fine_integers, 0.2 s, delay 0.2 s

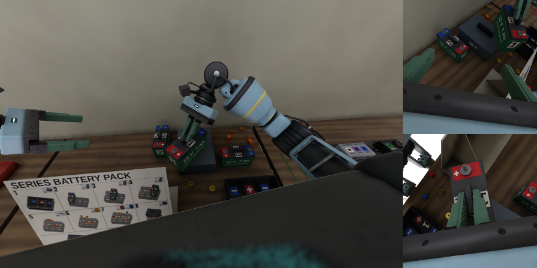R 418 -32 267, -40 54 -74, 80 61 1, 12. L 447 259 336, 36 -74 -57, -90 -43 0, 110. Base. Camera 125 -17 612, 64 -14 -75, -22 -98 0
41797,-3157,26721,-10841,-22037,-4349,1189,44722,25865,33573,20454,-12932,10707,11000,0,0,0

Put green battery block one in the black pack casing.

37063,-10853,25348,-7534,-23268,-3012,49,44615,25865,33609,20459,-12940,10715,11000,-7,-2,0
